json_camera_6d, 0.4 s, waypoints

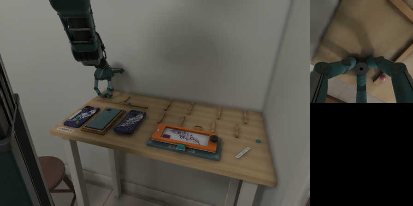R -254 -46 1114, 0 89 46, -24 44 -86, 23, tips 0 -20 153, 17 10 153, -17 10 153. Base. Camera 483, 0 -89 -46
{"arm": {"position": [-0.254, -0.046, 1.114], "rotation": [0.970, 0.113, -0.215, -0.243, 0.442, -0.863], "gripper": 0.023, "thumb": [0.000, -0.020, 0.153], "index": [0.017, 0.010, 0.153], "middle": [-0.017, 0.010, 0.153]}, "base": [0.000, 0.000, 0.000]}

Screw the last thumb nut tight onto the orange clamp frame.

{"arm": {"position": [-0.254, -0.052, 1.111], "rotation": [0.969, 0.110, -0.223, -0.248, 0.438, -0.864], "gripper": 0.007, "thumb": [0.000, -0.010, 0.148], "index": [0.004, 0.003, 0.146], "middle": [-0.004, 0.003, 0.146]}, "base": [0.000, 0.000, 0.000]}
